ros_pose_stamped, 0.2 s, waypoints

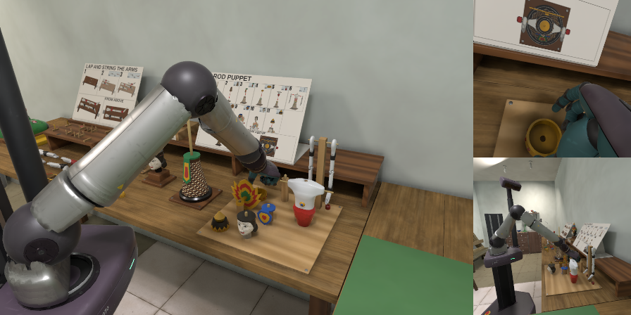R 409 536 48, -23 24 -94, 71 70 0, 45, tips 15 5 124, 15 88 125, 6 43 74, -10 40 66, -21 39 60. Base. Camera 446 -421 592, -10 90 -42, 99 9 -4
pose: {position: {x: 0.4093, y: 0.5361, z: 0.0481}, orientation: {x: -0.379, y: -0.910, z: -0.065, w: 0.155}}
gripper: {position: 0.0452}
thumb: {thumb_x: 0.0150, thumb_y: 0.0054, thumb_z: 0.1242}
index: {index_x: 0.0147, index_y: 0.0881, index_z: 0.1252}
middle: {middle_x: 0.0061, middle_y: 0.0432, middle_z: 0.0739}
ring: {ring_x: -0.0098, ring_y: 0.0402, ring_z: 0.0658}
little: {little_x: -0.0214, little_y: 0.0387, little_z: 0.0597}
base: {forward: 0.0000, left: 0.0000, turn_left: 0.000}

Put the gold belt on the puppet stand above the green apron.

pose: {position: {x: 0.4095, y: 0.5360, z: 0.0186}, orientation: {x: -0.382, y: -0.908, z: -0.064, w: 0.158}}
gripper: {position: 0.0453}
thumb: {thumb_x: 0.0146, thumb_y: 0.0054, thumb_z: 0.1242}
index: {index_x: 0.0147, index_y: 0.0883, index_z: 0.1252}
middle: {middle_x: 0.0061, middle_y: 0.0433, middle_z: 0.0733}
ring: {ring_x: -0.0099, ring_y: 0.0402, ring_z: 0.0659}
little: {little_x: -0.0211, little_y: 0.0388, little_z: 0.0597}
base: {forward: 0.0002, left: 0.0002, turn_left: 0.000}
